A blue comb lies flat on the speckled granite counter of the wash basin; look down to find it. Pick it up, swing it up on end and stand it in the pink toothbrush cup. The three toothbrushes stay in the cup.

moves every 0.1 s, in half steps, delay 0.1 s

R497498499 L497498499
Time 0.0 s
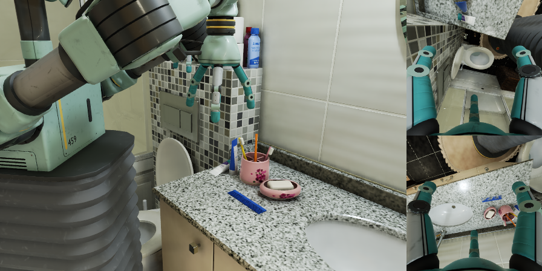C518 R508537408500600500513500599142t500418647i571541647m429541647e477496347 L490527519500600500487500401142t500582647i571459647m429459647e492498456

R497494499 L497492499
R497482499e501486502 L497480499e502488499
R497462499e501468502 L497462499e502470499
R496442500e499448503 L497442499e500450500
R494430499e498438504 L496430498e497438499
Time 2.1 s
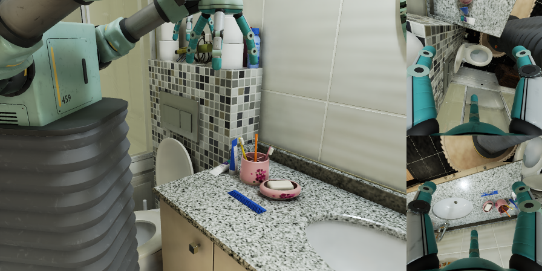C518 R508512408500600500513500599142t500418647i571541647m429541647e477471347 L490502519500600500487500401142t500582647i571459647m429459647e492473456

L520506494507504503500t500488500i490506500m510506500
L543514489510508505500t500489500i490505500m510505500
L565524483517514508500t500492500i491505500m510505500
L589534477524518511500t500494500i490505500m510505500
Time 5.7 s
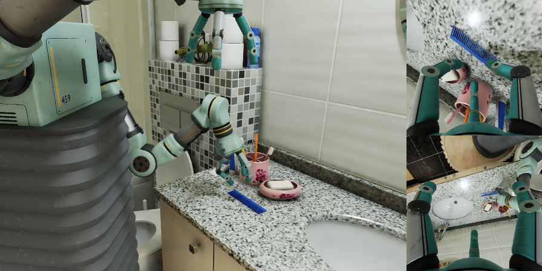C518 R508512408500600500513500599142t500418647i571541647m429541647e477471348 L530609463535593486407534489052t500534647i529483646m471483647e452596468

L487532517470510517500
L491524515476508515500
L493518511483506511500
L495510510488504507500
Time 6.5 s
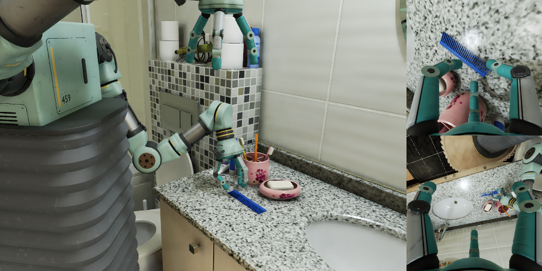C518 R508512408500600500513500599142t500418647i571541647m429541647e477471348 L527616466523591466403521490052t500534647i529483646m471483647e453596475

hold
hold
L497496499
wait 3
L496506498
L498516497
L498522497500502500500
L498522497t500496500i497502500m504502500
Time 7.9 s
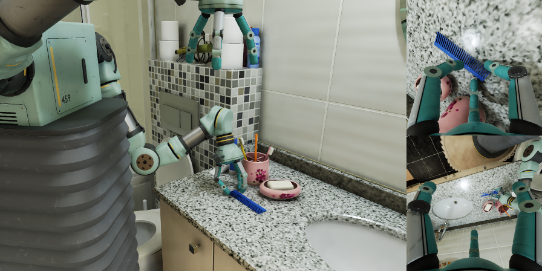C518 R508512408500600500513500599142t500418647i571541647m429541647e477471348 L528621465523591466403520491042t500529647i526485646m475486647e452596471

Lt500495500i496502500m505503500
L498502501t500495500i496502500m505503500
L497500499t500495500i496503500m505503500
L497500499t500495500i496503500m505503500
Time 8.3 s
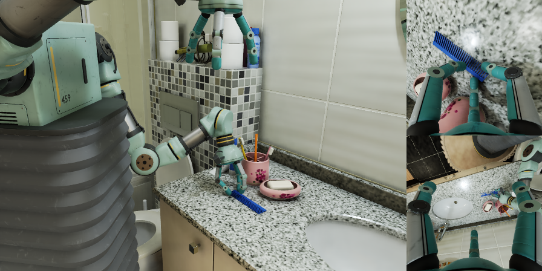C518 R508512408500600500513500599142t500418647i571541647m429541647e477471348 L528621466523591466403521491031t500523647i521487646m480488647e452596470

Lt500494500i496503500m505504499
Lt500499500i496502500m501502499
Li496502500
Li496502500
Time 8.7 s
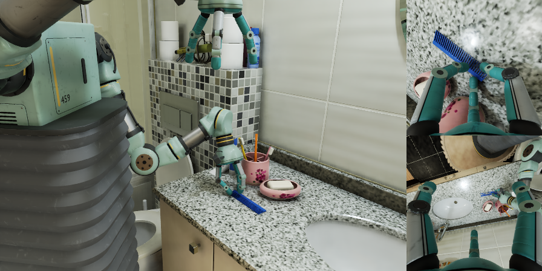C518 R508512408500600500513500599142t500418647i571541647m429541647e477471348 L527621466523591466403521491026t500521647i517490646m481487648e452596470

Li496502500
Li496502500
Li496503500
Li496503500
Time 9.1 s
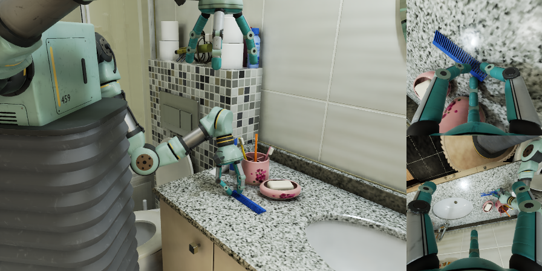C518 R508512408500600500513500599142t500418647i571541647m429541647e477471348 L527621466522591466403520491023t500521647i513493647m481488647e452596470

Li496503500
Li495502500
L499498498i495502500
L503492493503498498500i495503500
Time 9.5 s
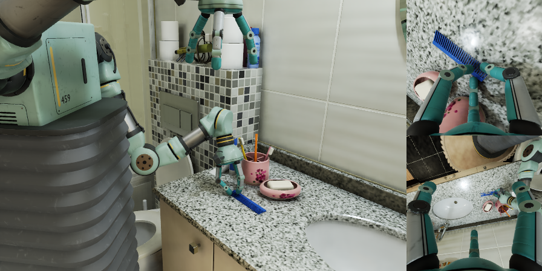C518 R508512408500600500513500599142t500418647i571541647m429541647e477471348 L527621466522591466403520491019t500521647i508495647m481488647e452596470

L510480486508498495500t500497499i497502498m504504498e507494489
L520464475517498489500t500493497i494503495m509507496e514490481
L527446468524498485500t500491496i493504494m511508494
L536426460533498481500t500494497i498501498m507506496
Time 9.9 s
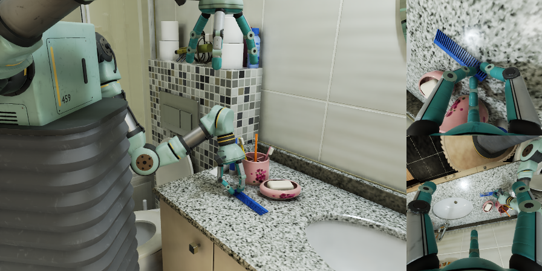C518 R509512408500600500513500599142t500418647i571541647m429541647e477471348 L530619464525592471403524491014t500521647i502499644m483487647e452596469

L544408458538496478500t500495498i502499501m504506497
L551396461544496477500e555466479
L554388470546498476500e566460489
L554384485550498478500e575454502
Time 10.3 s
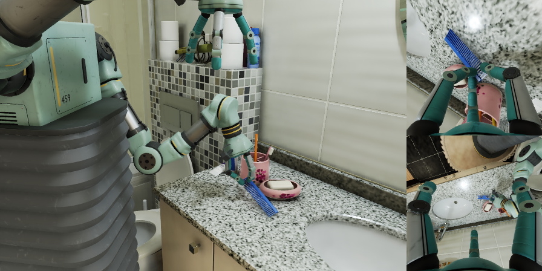C518 R508512408500600500513500599142t500418647i571541647m429541647e477471348 L537606458536593490407535495013t500521647i502499643m485486646e457592465

L555380501548500479500e574446486
L552376519550502482500e566440451
L547372537550502485500e558434430
L539374558548504491500e555434437
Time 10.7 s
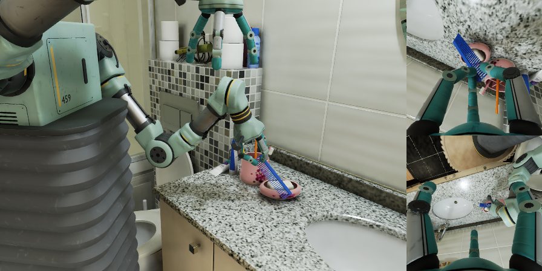C518 R508512408500600500513500599142t500418647i571541647m429541647e477471348 L546588459546588513411545506014t500521647i503498644m485486646e468585463

L533380574547506496500t500494498i499501500m504507498
L526386593544506503500t500493498i498501499m505508497
L520394606542508507500t500492497i497502498m507509496
L512402616539508513500t500491496i496502497
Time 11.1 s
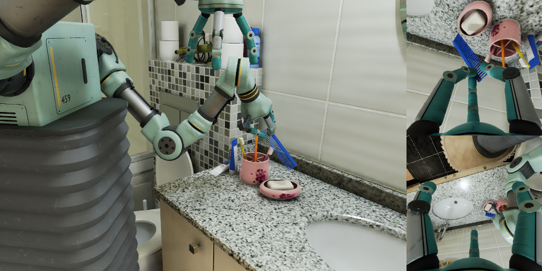C518 R508512408500600500513500599142t500418647i571541647m429541647e477471348 L552570471548581533412544520013t500521647i502499643m485486646e476576455

L504410623537510517500t500490496i496502497m509510495
L497416625537512524500i497502498
L489422625537514529500
L483432615536514534500
